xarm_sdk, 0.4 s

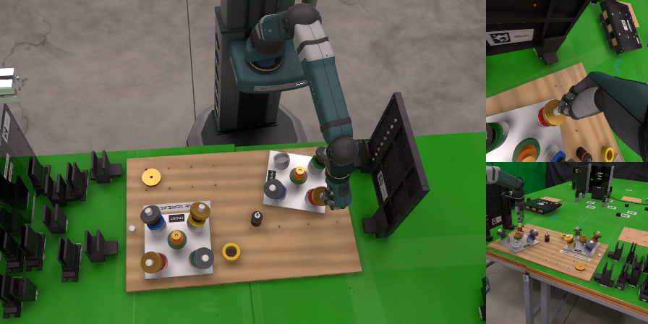R 621 41 122, -39 -17 -91, 87 25 -42, 0, tips 15 42 124, 22 51 125, 4 48 125. Base. Camera 1157 -404 1448, -46 15 -88, 22 97 6
arm.set_servo_cartesian([621.1, 41.1, 121.5, -155.2, 3.0, 107.2])
arm.set_gripper_position(0)
arm.move_thumb(15.2, 41.9, 124.2)
arm.move_index(21.7, 51.3, 125.1)
arm.move_middle(4.2, 48.3, 124.7)
base.move(0.0, 0.0, 0.0)

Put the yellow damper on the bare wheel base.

arm.set_servo_cartesian([624.8, 42.5, 130.6, -155.3, 3.0, 107.2])
arm.move_thumb(16.1, 53.8, 120.0)
arm.move_index(20.6, 43.6, 122.2)
arm.move_middle(4.3, 47.4, 123.7)
base.move(0.1, 0.0, 0.0)
